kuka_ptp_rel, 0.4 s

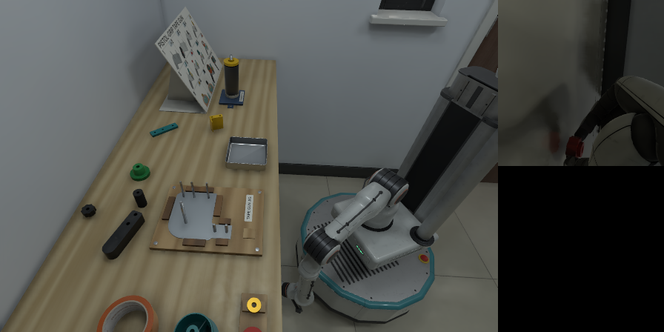R joints -17 95 90 -141 76 101, 532 -86 27, 2 -79 -61, 100 0 3, 13, tips 21 42 177, 22 89 178, 9 62 91, -14 59 81, -31 59 73. Torso joints 96. Base. Camera 815 475 1481, -26 -66 -70, -94 35 2

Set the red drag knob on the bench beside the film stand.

PTP_REL {A1 0.00, A2 -1.32, A3 1.55, A4 -0.14, A5 0.13, A6 0.17}
GRIP(0.0)
SET_torso({t1 31.5})
